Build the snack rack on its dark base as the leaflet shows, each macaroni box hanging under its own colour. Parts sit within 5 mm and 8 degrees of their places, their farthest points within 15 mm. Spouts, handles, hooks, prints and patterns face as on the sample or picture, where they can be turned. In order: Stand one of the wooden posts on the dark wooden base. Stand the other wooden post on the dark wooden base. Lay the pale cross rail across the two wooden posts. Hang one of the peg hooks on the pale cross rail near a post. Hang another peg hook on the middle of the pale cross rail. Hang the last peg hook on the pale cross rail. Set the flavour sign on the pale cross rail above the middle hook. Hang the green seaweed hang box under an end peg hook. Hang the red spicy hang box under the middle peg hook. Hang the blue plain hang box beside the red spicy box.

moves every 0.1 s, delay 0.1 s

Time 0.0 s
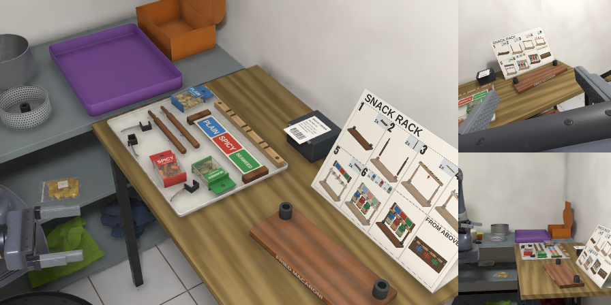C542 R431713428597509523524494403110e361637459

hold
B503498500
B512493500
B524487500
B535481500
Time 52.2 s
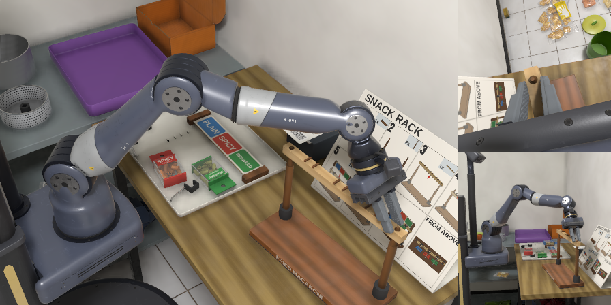C542 R583724440538581456422503438019e478663479

hold
hold
R499500501500499500517
hold
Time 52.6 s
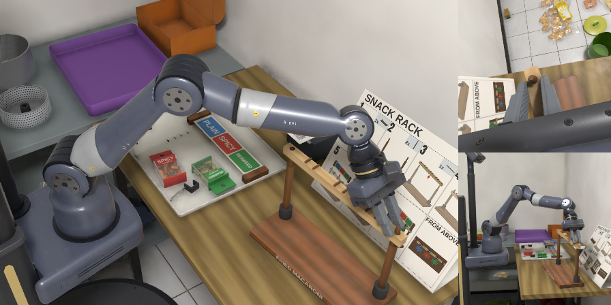C542 R583726440539580455422503437019e478663479

hold
hold
R498497500
R495488504
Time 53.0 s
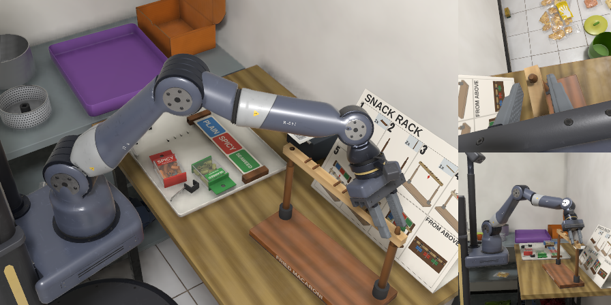C542 R583726440539581456423503437036e478663479

R492478509
R489472514501500499500
R488474518504499499463
R486480525509497498500
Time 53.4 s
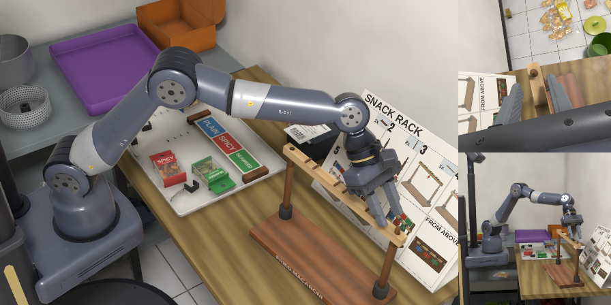C542 R581719443540580456423504437036e474659481

R484487531514495497500
R480491533516495497500
R477494535517495497500
R474496536518495498500
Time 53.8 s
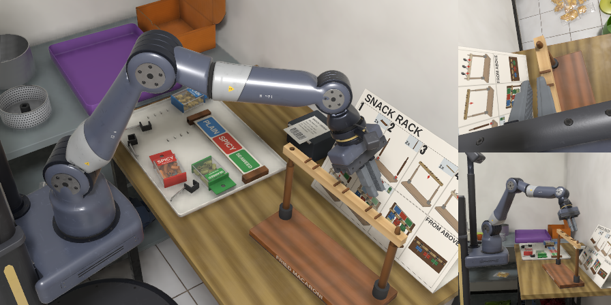C542 R574712456545585473427518434005e464651483

R472498536518495500500
R469500537518495501500
R468501537517495501500
R465503538518495502500
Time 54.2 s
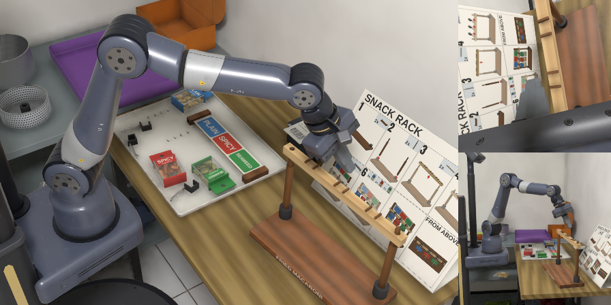C542 R562712472547588499432536436000e452644484

R465505538517496503500
R466507536516496503500
R470509532515496503500
R480512520510497503500
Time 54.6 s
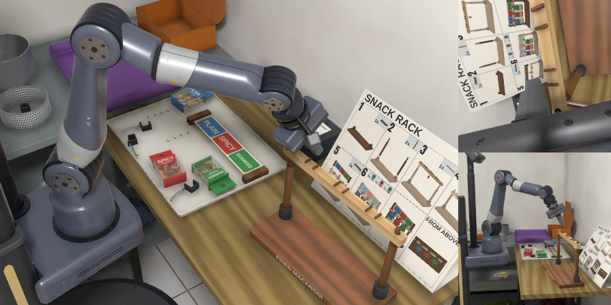C542 R547714488544586524435549443000e440640485

R490516510505499502500
R497516504
R498515501
R499515501
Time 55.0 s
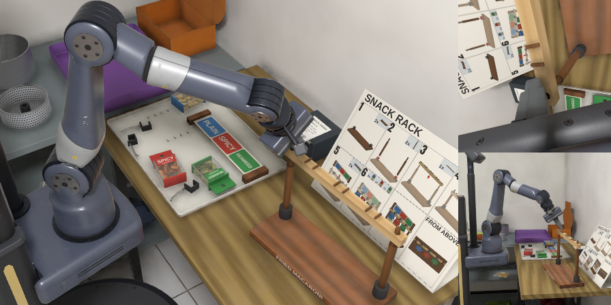C542 R542720494541585534434553446000e439639485

R498518501
R499519500
R499519501
R500511500
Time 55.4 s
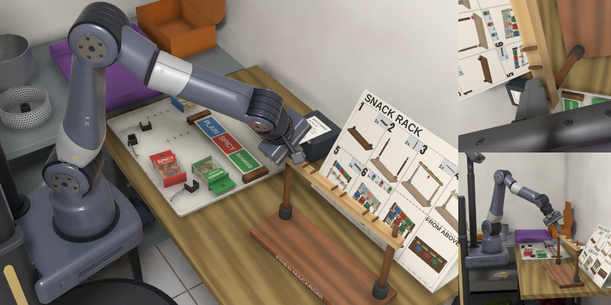C542 R541726494541585534435553446000e441640485

hold
hold
R502508496
R504509494
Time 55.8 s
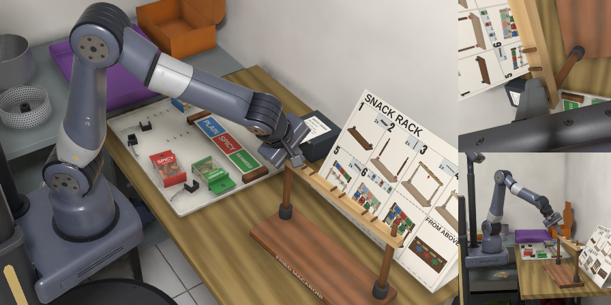C542 R541727495542584534435554447000e441640485

R504510494
hold
hold
hold
R499498499
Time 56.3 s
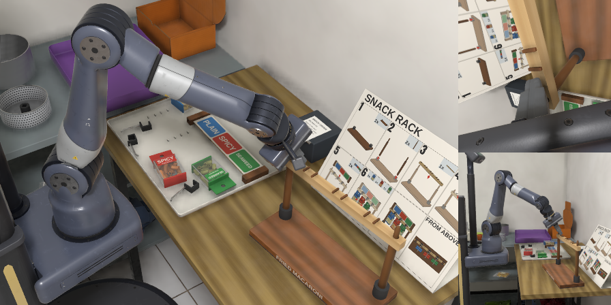C542 R542727493542584534435554447000e442640485

R497486499
R493473496499500501500
R485470493499500502500
R471485492499500507500
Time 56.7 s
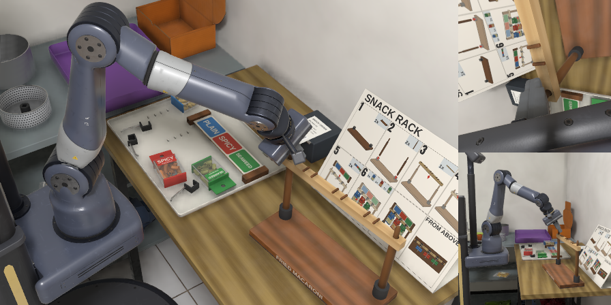C542 R541722492541585534434553446000e439639485

R458503495499500512537
R456518505500498514500
R459526515501496514500
R463530522502495515500
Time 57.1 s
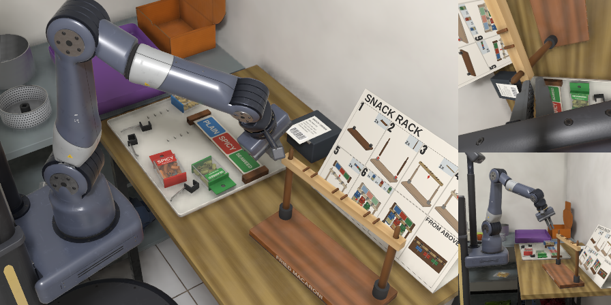C542 R525721491528590533428543445011e431637486

R464532525503494515500
R466532527503493515500
R467531527502493514500
R468531526502493514500
